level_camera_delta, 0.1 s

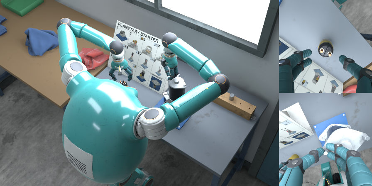R 61 1228 1104, 0 100 0, 54 0 -84, 5, tips 0 -12 145, 12 9 147, -12 11 147. L -202 1344 1205, 0 100 1, -100 0 -3, 62, tips 0 40 146, 12 -39 147, -12 -39 147. Base. Camera 1465, -6 78 63, 100 8 0

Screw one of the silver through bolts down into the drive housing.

R501502501500500500495t500501499i500498499m500497498 L500500500500500500501t500500500i500500500m500499500
